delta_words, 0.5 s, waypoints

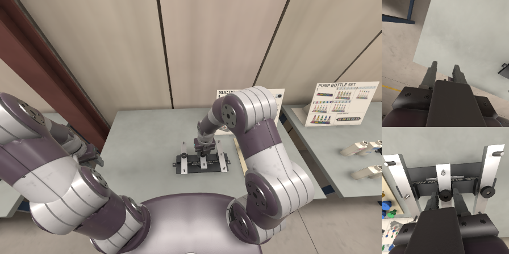R 65 661 349, 0 100 -1, -99 0 -16, 38. L -430 594 259, 0 100 -1, 94 0 34, 40. Base. Camera 783, 0 78 63, 100 0 0

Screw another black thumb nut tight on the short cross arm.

R right 0 cw 18 close 22 B500500500
